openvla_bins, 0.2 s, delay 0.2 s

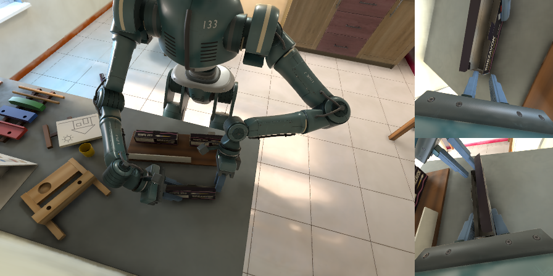R -98 180 676, 70 40 59, 2 82 -58, 34. L 36 156 678, -22 88 42, -3 -44 90, 25. Base. Camera 680, 6 -57 -82

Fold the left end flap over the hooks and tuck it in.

128 128 128 127 127 127 75 124 127 126 128 131 124 58 128 128 128
